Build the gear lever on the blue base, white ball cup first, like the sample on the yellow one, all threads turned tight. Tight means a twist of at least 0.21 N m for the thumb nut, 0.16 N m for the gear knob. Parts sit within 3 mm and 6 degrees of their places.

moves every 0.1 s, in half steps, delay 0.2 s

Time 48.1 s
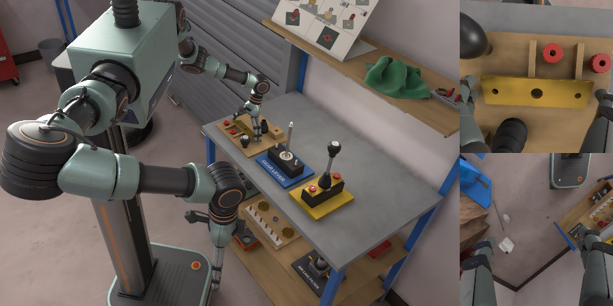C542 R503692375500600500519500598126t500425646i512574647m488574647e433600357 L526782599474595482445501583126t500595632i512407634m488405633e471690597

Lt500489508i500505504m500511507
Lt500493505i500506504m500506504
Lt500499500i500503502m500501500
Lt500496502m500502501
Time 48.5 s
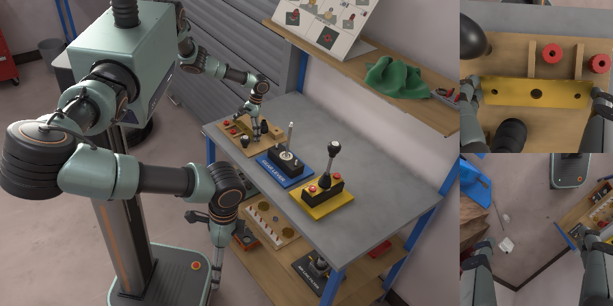C542 R503692375500600500519500598126t500425646i512574647m488574647e433600357 L526782599475595482445501583126t500588637i512411637m488412638e471690597

Lt500493504i500504502m500505503
Lt500491505i500506503m500507504
hold
Lt500491505i500506503m500507504
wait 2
L495500509500514500500
L494502516500526500500
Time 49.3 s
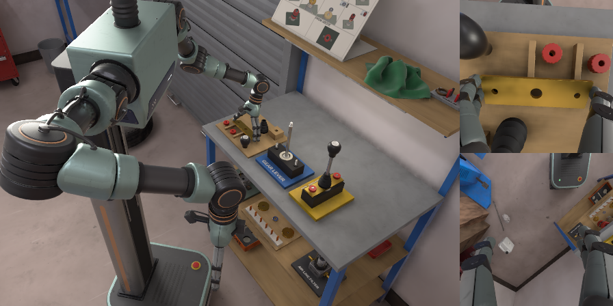C542 R503692375500600500519500598126t500425646i512574647m488574647e433600357 L526781599475595482445501583126t500587638i512413639m488413639e471690597

L495502519500534500500
L499500517500536500500
L503500515500538500500
L505502512500540500500
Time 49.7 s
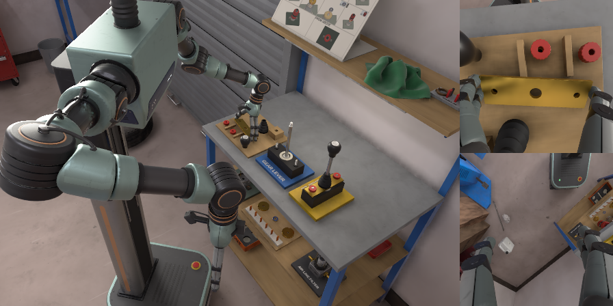C542 R503692375500600500519500598126t500425646i512574647m488574647e433600357 L526781601472595486458501591126t500587638i512413638m488413639e472690596

L505502509499540502500
L506500508499538502500
L507500504500538503500
L507500501500538503500
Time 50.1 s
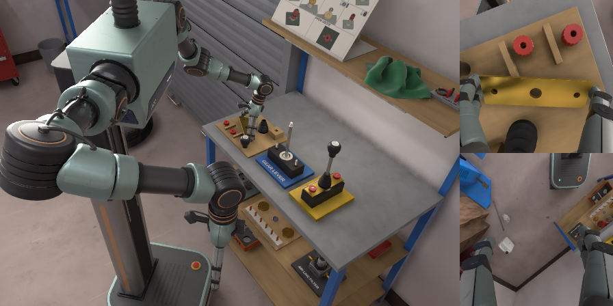C542 R503692375500600500519500598126t500425646i512574647m488574647e433600357 L527781604469595495487501599126t500587638i512413638m488413639e475691594

L504500501498534499500
L502502501496528492500
L497502503496522486500
L495502503492518481500
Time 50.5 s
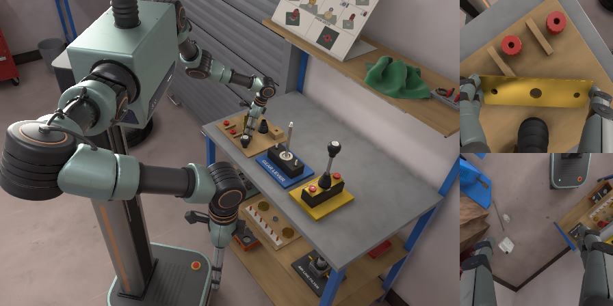C542 R503692375500600500519500598126t500425646i512574647m488574647e433600357 L529781604468595502509501600126t500587638i512413638m488413639e476692591

L492502504491516480500t500492504i500508504m500508504
L489502504491516480500
L489502504491516480500
L490502502491518480500
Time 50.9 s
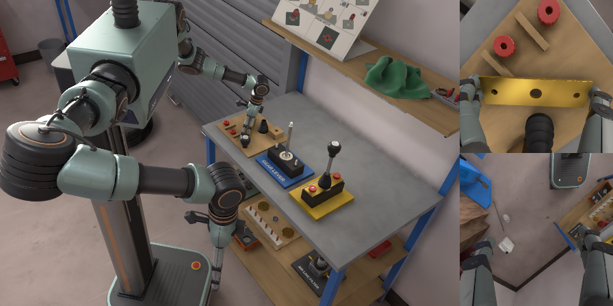C542 R503692375500600500519500598126t500425646i512574647m488574647e433600357 L529781604480598501522504597126t500587638i512413638m488413639e469691596

L489500501491522482500
L488500498491524485500
L491500498495518491500
hold
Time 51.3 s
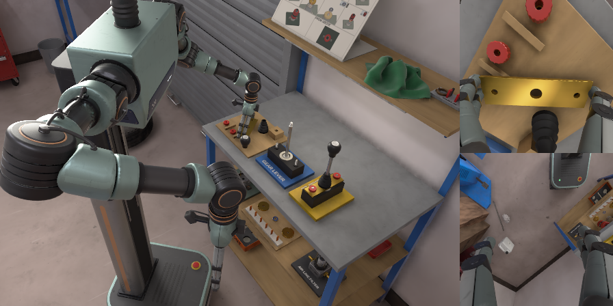C542 R503692375500600500519500598126t500425646i512574647m488574647e433600357 L528781604494600495537507593126t500587638i512413638m488413639e461687602

hold
hold
Lt500496502i500503502m500503502
L496502502t500499500i500500501m500500501
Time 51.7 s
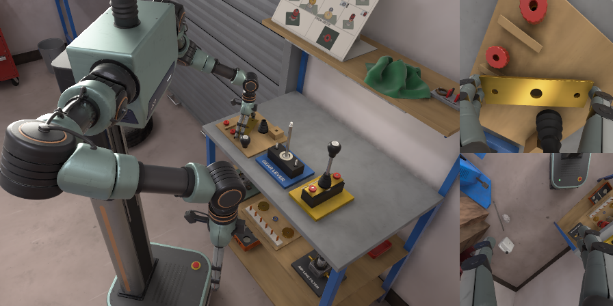C542 R503692375500600500519500598126t500425646i512574647m488574647e433600357 L528781604497600493542507591126t500587638i512413639m488413639e459686604

Lt500501499i500498499m500498499
L499500502t500503498i500498498m500498498
L499480502t500504497i500497497m500497497
L499458502t500509493i500492494m500492494
L497442500i500493496
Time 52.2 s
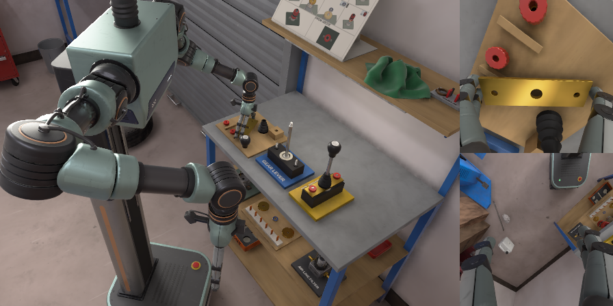C542 R503692375500600500519500598126t500425646i512574647m488574647e433600357 L528781604497600493542507590126t500589637i512411638m488411638e459686604

L497438500t500505496i500495497
L499444502i500498499
L500454500
L500472500
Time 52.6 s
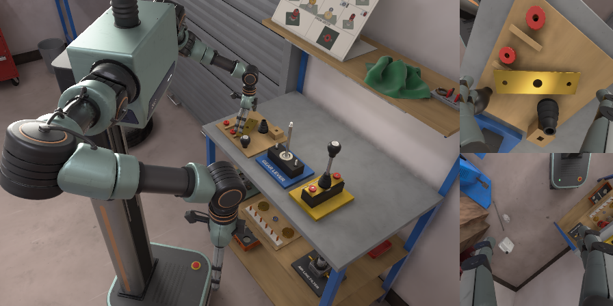C542 R503692375500600500519500598126t500425646i512574647m488574647e433600357 L528771604497600494542507590126t500597631i512404633m488404633e458678611

L498490499
hold
hold
hold
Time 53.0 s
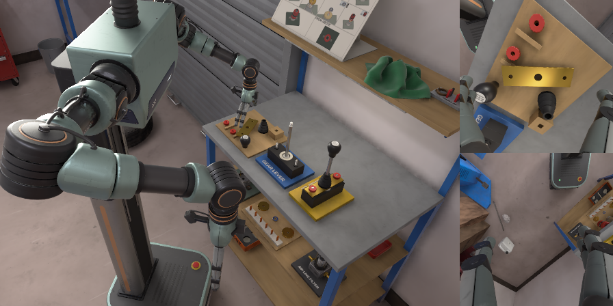C542 R503692375500600500519500598126t500425646i512574647m488574647e433600357 L528765604497600494542507590126t500597630i512404633m488404632e458672616

Lt500497502i500503502m500503502
Lt500490508i500510507m500510507
Lt500483513i500517512m500518512
Lt500481513i500519512m500519512
Li500515509m500515509
hold
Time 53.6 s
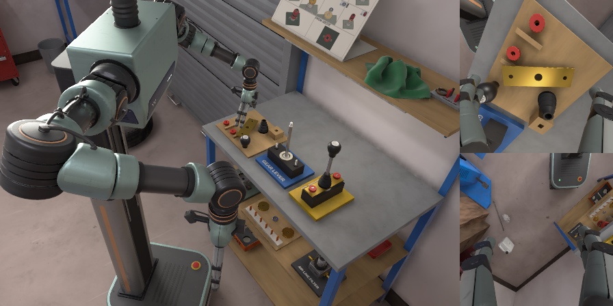C542 R503692375500600500519500598126t500425646i512574647m488574647e433600357 L528765604497600494542507590126t500586639i512414640m488414640e458672616

Li500504502
hold
Lt500495500i500505500m500505500
L498500499501492498500t500488500i500512500m500512500
L497502497501482498500
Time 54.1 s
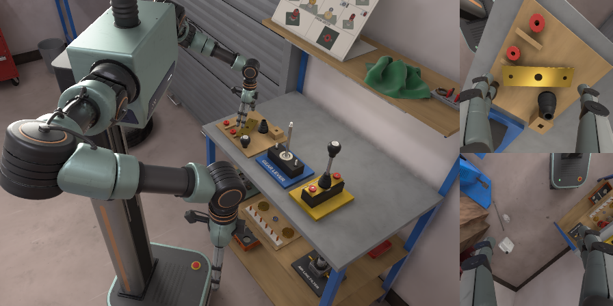C542 R503692375500600500519500598126t500425646i512574647m488574647e433600357 L528765604497600494542507590126t500575646i512426647m488426647e458672616

L495502496502474501500t500490500i500511500m500511500
L497502495502470501500t500493500i500511500m500511500
L498504493502466501500t500494500i500511500m500511500
L496504492502460501500t500494500i500511500m500511500
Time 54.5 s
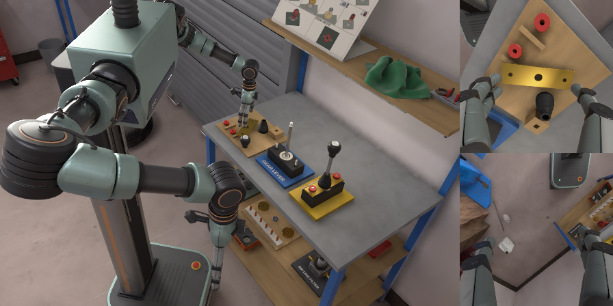C542 R503692375500600500519500598126t500425646i512574647m488574647e433600357 L528765603498600494534506594110t500564646i512437647m488437647e458672615

L497504495503458503500t500494500i500511500m500511500
L497504495503458503500t500493500i500511496m500511496
L497504495502458501500t500492499i500511492m500511491
L497502495502458501500t500491500i500509491m500509491
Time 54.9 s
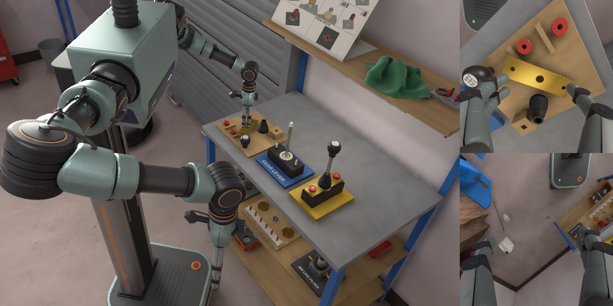C542 R503692375500600500519500598126t500425646i512574647m488574647e433600357 L527766602498600495508505600091t500557646i512449647m488449647e457674614

L497502497502458501500t500491496
L498502496502458501500t500491494i500503495m500502496
L498504496502458504500t500491490m500501497
L497504495502458504500t500495493
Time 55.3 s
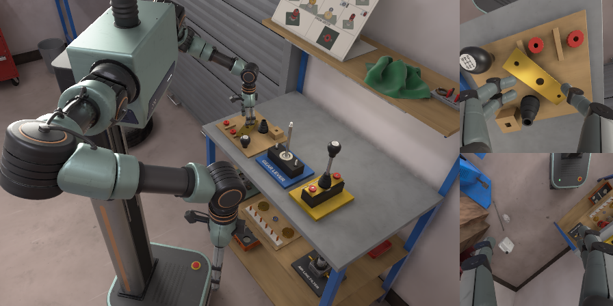C542 R503692375500600500519500598126t500425646i512574647m488574647e433600357 L527767601498600496473503596066t500546645i512463638m488463638e457676613

L497504495500458503500t500496494
L497502495500458503500t500498502i500502499m500503499
L498502496500458503500t500501502i500499500m500499500
L498504496500458503500t500499500i500501500m500501500
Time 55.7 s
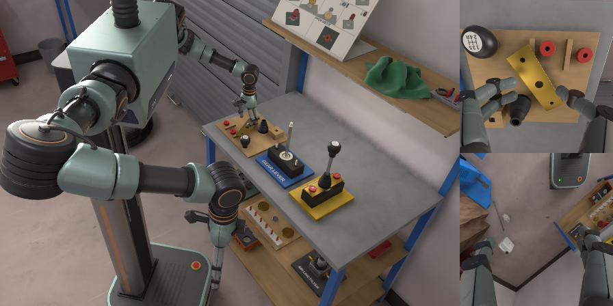C542 R503692375500600500519500598126t500425646i512574647m488574647e433600357 L527769600497600496444501583056t500537636i512465636m488465635e457678611

L497504495500460503500t500500497i500499500m500499500
L497504495499462502500
L497504497499468502500
L497504497500474503500
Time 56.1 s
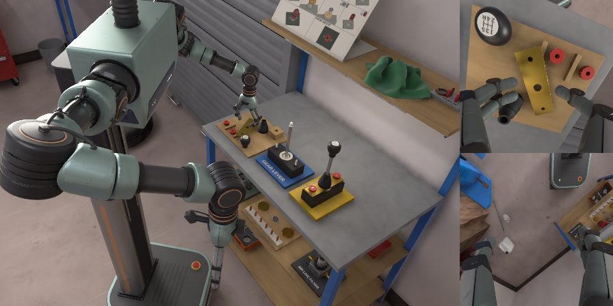C542 R503692375500600500519500598126t500425646i512574647m488574647e433600357 L527770599495600495422499562054t500536636i512465635m488465635e457679610

L497502497502480501500
L497500497500484500500
L497500497
hold
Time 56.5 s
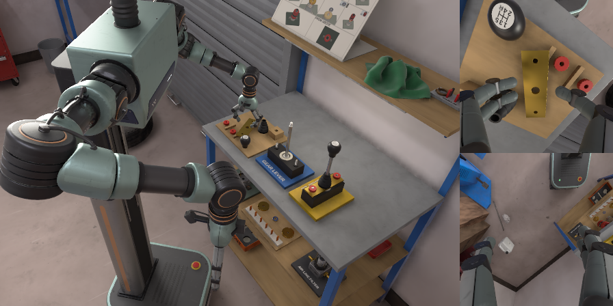C542 R503692375500600500519500598126t500425646i512574647m488574647e433600357 L527771598495600494411498545055t500537635i512465635m488465635e457680609

L497498500500500500500
hold
L499502502
L500520500
L500538500
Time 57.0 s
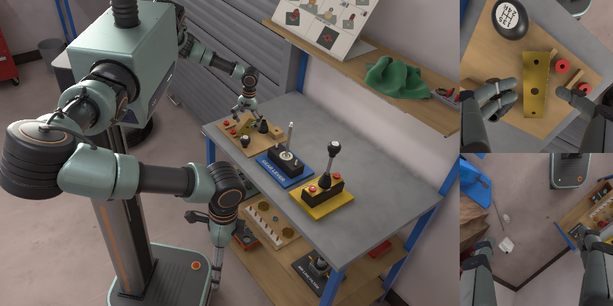C542 R503692375500600500519500598126t500425646i512574647m488574647e433600357 L526771597495600494409498542055t500537635i512465635m488465635e457680609

L500542500
L500536500500500497500
L500532500
L499528502
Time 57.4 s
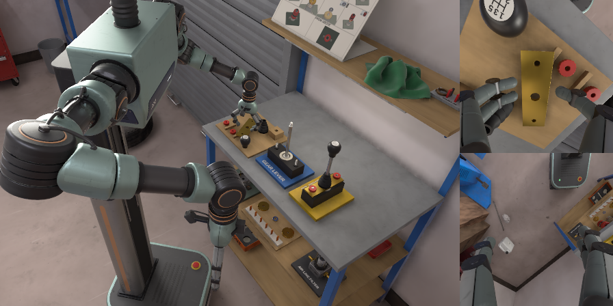C542 R503692375500600500519500598126t500425646i512574647m488574647e433600357 L527777598495600494409498542055t500537634i512465635m488465635e457685604

L497516500
L497504500
hold
hold
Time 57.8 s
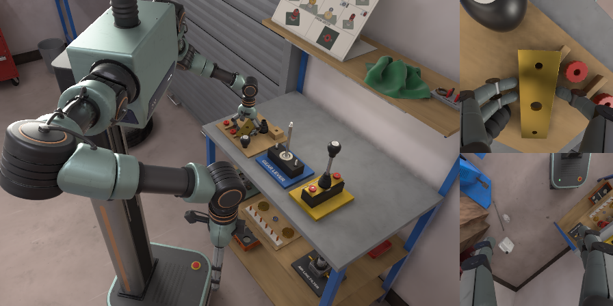C542 R503692375500600500519500598126t500425646i512574647m488574647e433600357 L527783598496600493409499542055t500537634i512465635m488465635e458688601

L497498500499500502500m500500501
L496498502499500504500
hold
L497498500m500500501
hold
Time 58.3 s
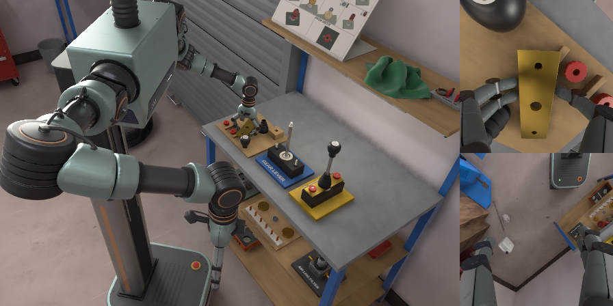C542 R503692375500600500519500598126t500425646i512574647m488574647e433600357 L527783598495600493409499542055t500537634i512465635m488464635e458688601

hold
L499500502t500497497i500504495m500504495
Lt500495495i500505495m500505495
hold
Li500504498m500504498
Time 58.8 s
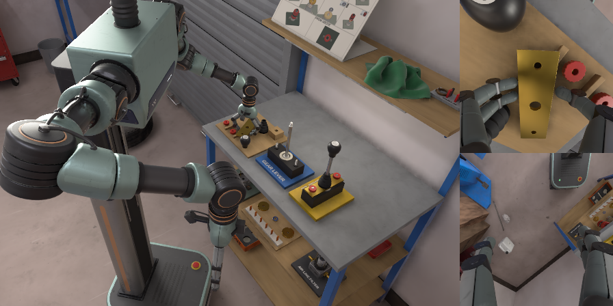C542 R503692375500600500519500598126t500425646i512574647m488574647e433600357 L527783598495600493409498542054t500536634i512466634m488465635e459688601

Lt500499499i500499500m500504499
Lt500500503i500503499m500502499
Lt500492501i500508497m500506498
Lt500485498i500513495m500511496
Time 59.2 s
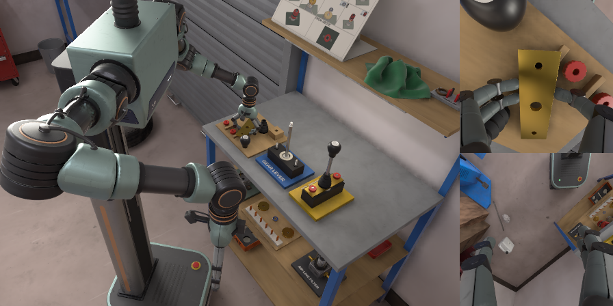C542 R503692375500600500519500598126t500425646i512574647m488574647e433600357 L527783598494600493409498542046t500533630i512469631m488470631e459689601

Lt500483495i500513496m500512496
L497494500t500484493i500514495m500513495
L498488499t500484491i500514496
L500482500
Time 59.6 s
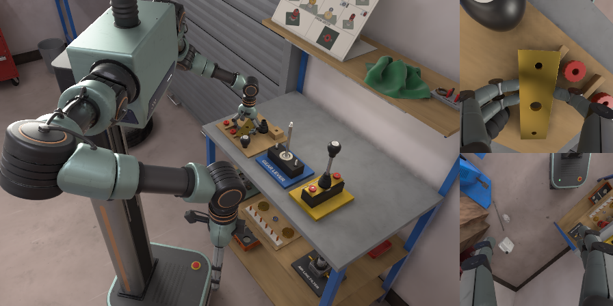C542 R503692375500600500519500598126t500425646i512574647m488574647e433600357 L527783598494600493409498542042t500530632i512471630m488471630e459689601

L497478500t500484491
L497476500
L499474502
L500480500
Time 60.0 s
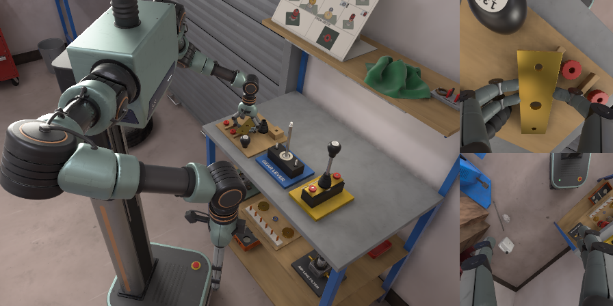C542 R503692375500600500519500598126t500425646i512574647m488574647e433600357 L526780598494600493409498542042t500530631i512471630m488471630e458687602

hold
hold
L497496500
L498492499
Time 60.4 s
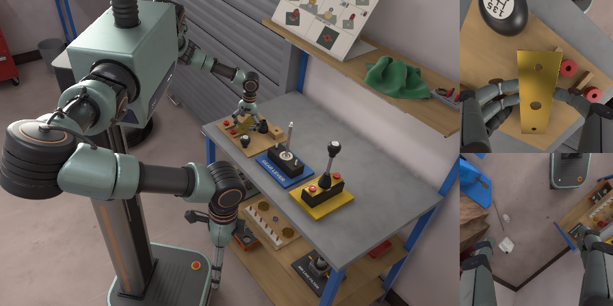C542 R503692375500600500519500598126t500425646i512574647m488574647e433600357 L527777598494600493409498542042t500530630i512471630m488471630e458685605

L504470493501504498500
L511446483501510498500
L521428468503526497500
L528420456504544498500
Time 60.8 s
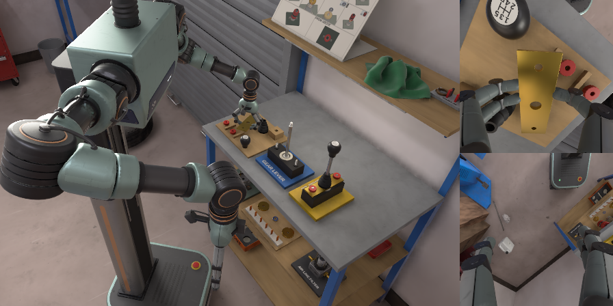C542 R503692375500600500519500598126t500425646i512574647m488574647e433600357 L527773597495600493410498544042t500530630i512471630m488471630e458684606

L532422451505556497500
L531428456504560495500
L530430457504562495500
L526434462504560495500
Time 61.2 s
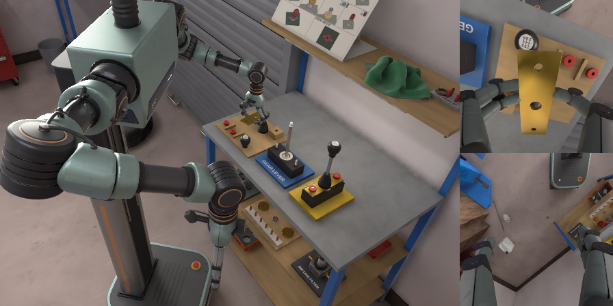C542 R503692375500600500519500598126t500425646i512574647m488574647e433600357 L534758588495600498429498571042t500530630i512471630m488471630e460682608

L523438462502560494500
L523438462502560494500
L522440464502560494500
L524442465501560496500
